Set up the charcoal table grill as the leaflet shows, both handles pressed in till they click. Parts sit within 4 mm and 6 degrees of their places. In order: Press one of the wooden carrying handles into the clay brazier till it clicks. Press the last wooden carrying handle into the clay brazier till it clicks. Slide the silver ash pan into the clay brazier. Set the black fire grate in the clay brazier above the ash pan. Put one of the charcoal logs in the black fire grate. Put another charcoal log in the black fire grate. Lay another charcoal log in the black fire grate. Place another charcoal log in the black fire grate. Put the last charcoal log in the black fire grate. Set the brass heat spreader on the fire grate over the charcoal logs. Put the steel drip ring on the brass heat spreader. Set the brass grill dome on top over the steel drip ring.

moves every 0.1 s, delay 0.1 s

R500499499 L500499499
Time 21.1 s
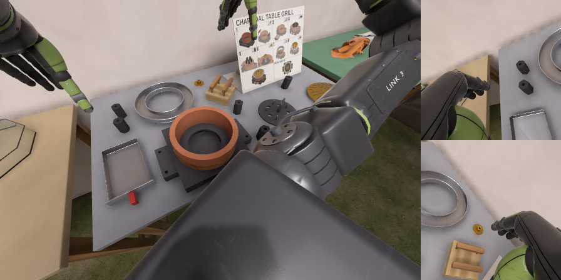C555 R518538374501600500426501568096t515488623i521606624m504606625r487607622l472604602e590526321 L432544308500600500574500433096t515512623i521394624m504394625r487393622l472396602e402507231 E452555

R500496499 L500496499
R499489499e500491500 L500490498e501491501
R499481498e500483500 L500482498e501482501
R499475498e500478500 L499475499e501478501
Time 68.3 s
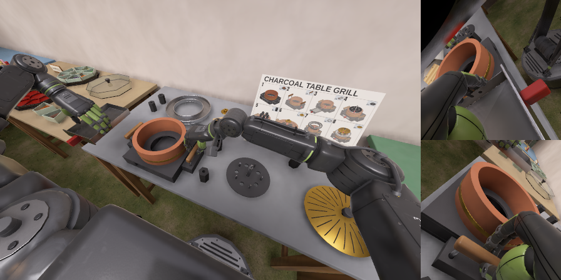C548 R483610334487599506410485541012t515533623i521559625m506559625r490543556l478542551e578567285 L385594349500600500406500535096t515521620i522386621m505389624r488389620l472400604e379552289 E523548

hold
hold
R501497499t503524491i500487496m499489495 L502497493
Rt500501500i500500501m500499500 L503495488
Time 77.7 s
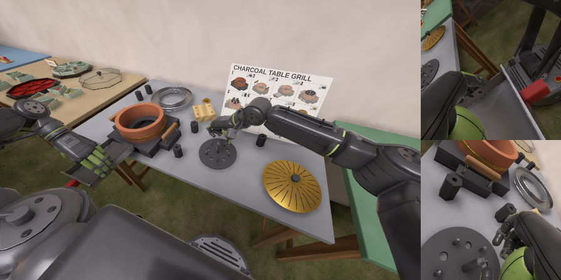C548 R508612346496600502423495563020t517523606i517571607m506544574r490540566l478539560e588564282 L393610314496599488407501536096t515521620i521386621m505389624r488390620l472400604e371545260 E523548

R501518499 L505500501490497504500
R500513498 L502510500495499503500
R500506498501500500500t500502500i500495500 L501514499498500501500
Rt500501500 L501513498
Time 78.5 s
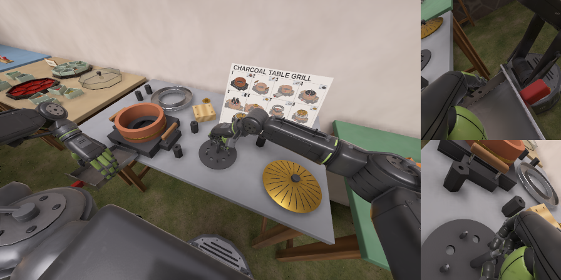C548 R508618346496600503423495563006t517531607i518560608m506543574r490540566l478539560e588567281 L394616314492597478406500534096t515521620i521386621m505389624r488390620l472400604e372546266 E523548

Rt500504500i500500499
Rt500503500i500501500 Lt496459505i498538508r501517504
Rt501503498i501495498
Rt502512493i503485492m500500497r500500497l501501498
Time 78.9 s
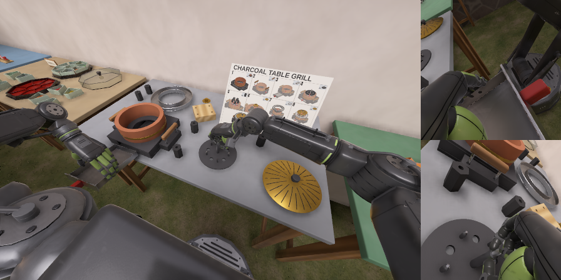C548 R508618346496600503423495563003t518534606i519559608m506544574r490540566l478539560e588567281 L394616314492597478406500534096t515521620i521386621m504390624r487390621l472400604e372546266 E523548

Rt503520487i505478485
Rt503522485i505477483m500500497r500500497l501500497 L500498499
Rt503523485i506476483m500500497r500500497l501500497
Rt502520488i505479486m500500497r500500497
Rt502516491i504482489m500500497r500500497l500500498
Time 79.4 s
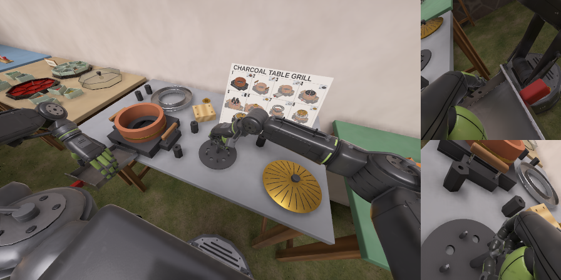C548 R508618346496600503423495563002t518534606i518558608m506544570r490540562l479539556e588567281 L394616314492597478406500534096t515521620i521386621m504390624r487390621l472400604e372546266 E523548

Rt501511493i503486492m500500497r500500497l500500498
Rt501510494i503487492m500500497l500500498 L500499500
Rm500500497r500501497l500501498 L501499503
Rt501513493i503485491m500500497l500501498 L503498505
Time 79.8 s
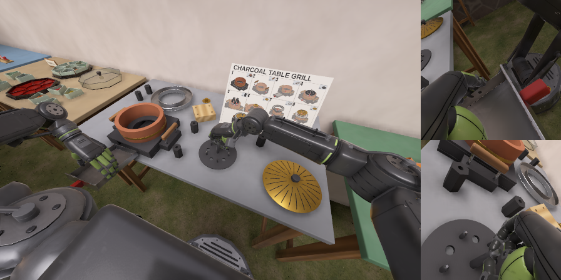C548 R508618346496600503423495563002t518534606i518558608m506544566r490540559l479540554e588567281 L394616315492597478406500534096t515521620i521386621m504390624r487390621l472400604e372546267 E523548

Rt502516491i504483489l500501498 L504497504
Rt502518489i504481487m500501498r499501499 L504497502
Rt502520487i504479485l500501499 L503495500
Rt503523485i506477483m500501499r500501499 L502494498
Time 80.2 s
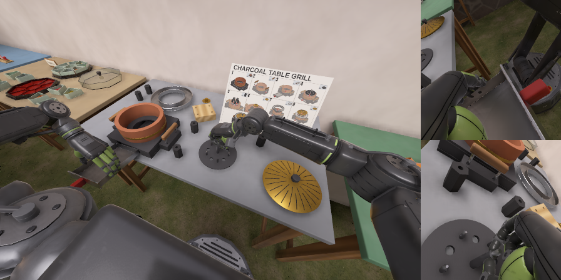C548 R508618346496600503423495563002t518534606i518558608m506544563r490541557l478541552e588567281 L395616317492597478406500534096t515521620i521386621m504390624r487390621l472400604e372547268 E523548

Rt503524484i506476482r500501499 L502494498501500500500
L501496498502500500500
Rr500501499 L501501498505500498500
L501506498508500497500t495459505i500538508
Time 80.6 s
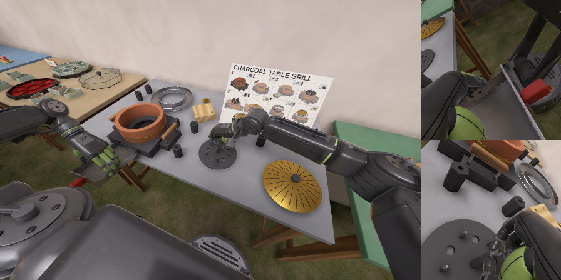C548 R508618346496600503423495563002t518534606i518558608m506545563r490542556l478542551e588567281 L396615316493598480406500534096t515521620i520386621m504390624r487390621l472400604e372546266 E523548

L500509499509500497500
L499509500509501497500
L498508503508503497500
L497507507507505498500
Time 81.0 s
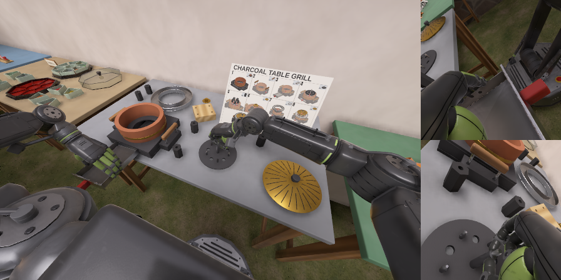C548 R508618346496600503423495563002t518534606i518558609m506545563r490543556l478542551e588567281 L395619317497600492406500535096t516521620i521386621m505390624r488390621l472400604e372546263 E523548

L498503507504504499500
Lt490459504
L502498505
Rt502520487i505479484l500501499 Lt487459504
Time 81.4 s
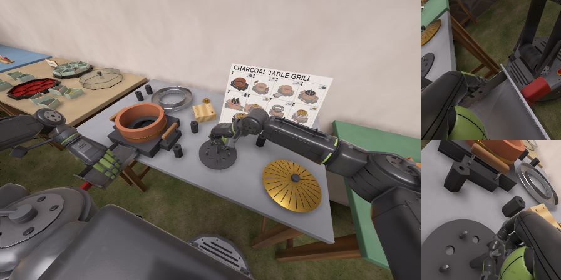C548 R508618346496600503423495563002t518534607i518558609m506545563r490543556l478542551e588567281 L394621319499600496408500539096t520520620i522386621m505389624r488390621l472400604e372547265 E523548

Rt502516490i504483488m500501498r499501499 L501498504
Rt501511493i503486491l500501499 L500498499
Rt501510494i503487492m500500499 L498498494t485459504m501514501r501516504
Rm500500501 L497498489500500499500
Rt501512493i503486491l501499501 L497497487
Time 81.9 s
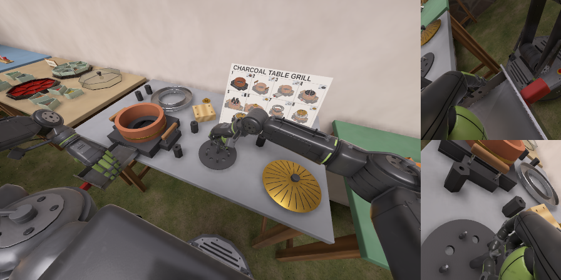C548 R508618345496600503423495563003t518534606i518557608m506545561r489543555l478543550e588567281 L393622316499600497408500539096t513520620i521386621m505389623r488389620l472400604e371546261 E523548

Rt501515492i504484490m500500501r500500501 L498497491t494459505r501520504
Rt501514492 Lt497459505i499537508
Rt501511494i503488492
Lt499459506m500514502r500518504
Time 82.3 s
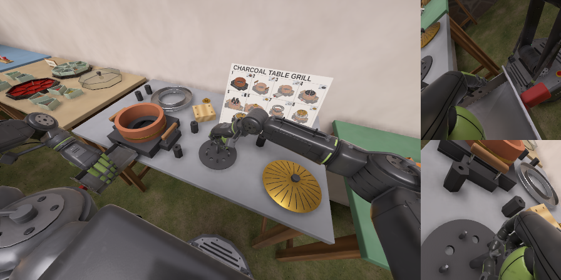C548 R508618346496600503423495563003t518534606i518557608m506545562r490543556l478542551e588567281 L392621314500600497408501539096t510521619i522387621m506389623r489389620l472400604e371545259 E523548

L501498499499499500500
Rt500511494 L501495499497498501500t500459506i498536508
L502492499495498503500
L503489499493497504500t500459505m499513501
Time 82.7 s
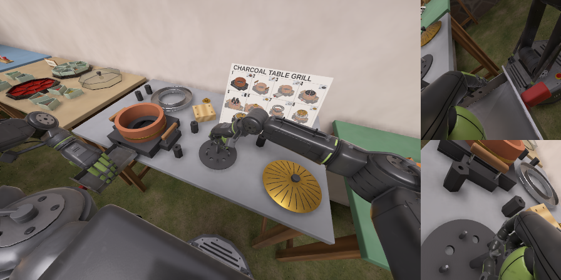C548 R508618346496600503423495563003t518534606i518557608m506545562r490543556l478542551e588567281 L392620314498600492407501537096t513521619i522387621m505390624r488390621l472400604e371545261 E523548

L504488499491496504500
L503488499490496504500
L503489500491497504500
L503494501494498503500t498459505m501513501
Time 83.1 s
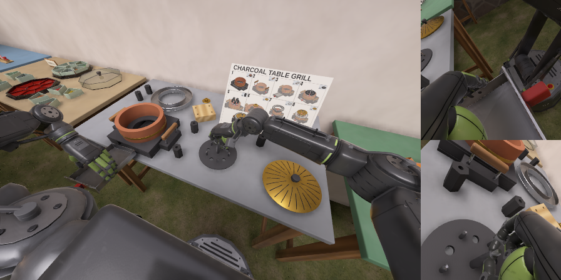C548 R508618346496600503423495563003t518534606i518557608m506545562r490543556l478542551e588567281 L393616313493598480405500532096t515521620i521387621m504390624r487390621l472400604e372545264 E523548

L503498502497498501500
L502499502499499500500
hold
hold
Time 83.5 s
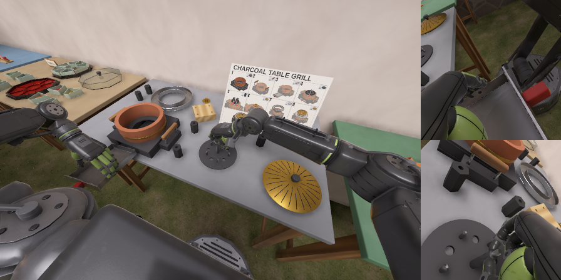C548 R508618346496600503423495563003t518534606i518557608m506545562r490543556l478542551e588567281 L394616314492596475404499530096t516521620i521387621m504390624r487390621l472400604e372545267 E523548

hold
L501497498499501500500
L502496499497503500500
L502496500497503499500
L502496500497503499500
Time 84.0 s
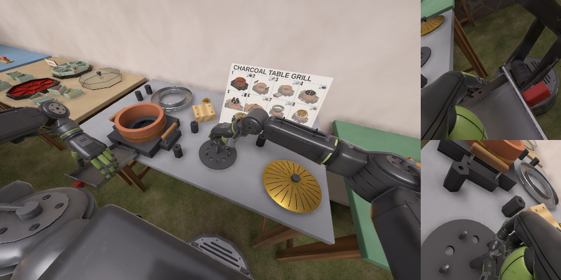C548 R508618346496600503423495563003t518534606i518557608m506545562r490543556l478542551e588567281 L394615314491595471405501533096t516521620i521387621m504390624r487390621l472400604e372546269 E523548

L502497502
L504498505
L504498504t496459505
L503497502
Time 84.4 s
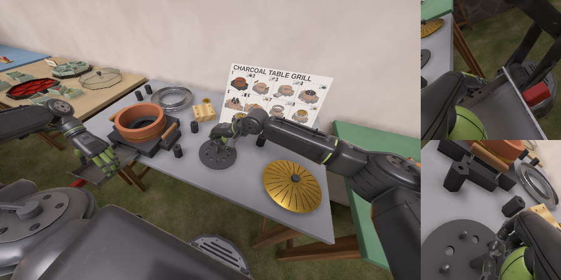C548 R508618346496600503423495563003t518534606i518557608m506545562r490543556l478542551e588567281 L396615316491595470406502534096t516521620i521387621m504390624r487390621l472400604e373547272 E523548

L502496500
L502494499
L502494498501500500500
L501496498502500499500
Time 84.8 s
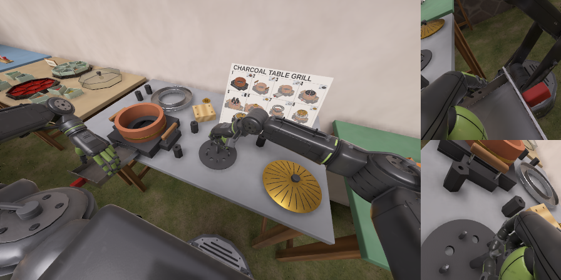C548 R508618345496600503423495563003t518534606i518557608m506545562r490543556l478542551e588567281 L396613316491595470406502534096t515521620i521387621m504390624r487390621l472400604e373547271 E523548

L501501498505500498500
L501506498508500497500
L500508499509500497500
L500509500509501497500
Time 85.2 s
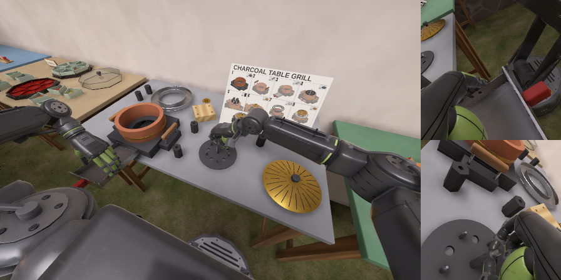C548 R508618346496600503423495563003t518534606i518557608m506545562r490543556l478542551e588567281 L396616316494598479406502534096t515521620i521387621m504390624r487390621l472400604e372546268 E523548

L498508504509503497500
L497507507507505497500t495458505i499535508r502516504
L498503505504504498500
hold
